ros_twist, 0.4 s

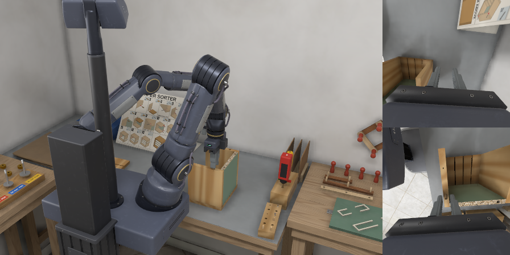R 302 -256 211, 0 0 -100, 100 0 0, 18. L 555 -106 210, 0 2 -100, 100 1 0, 30. Base. Camera -960 -765 1019, 81 39 -43, 43 -90 0

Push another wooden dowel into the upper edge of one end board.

right_twist: {linear: {x: 0.032, y: 0.004, z: 0.001}, angular: {x: 0.00, y: 0.00, z: 0.00}}
right_gripper: {position: 0.018}
left_twist: {linear: {x: 0.000, y: 0.000, z: 0.000}, angular: {x: 0.00, y: 0.00, z: 0.00}}
left_gripper: {position: 0.030}
cmd_vel: {linear: {x: 0.000, y: 0.000}, angular: {z: 0.000}}
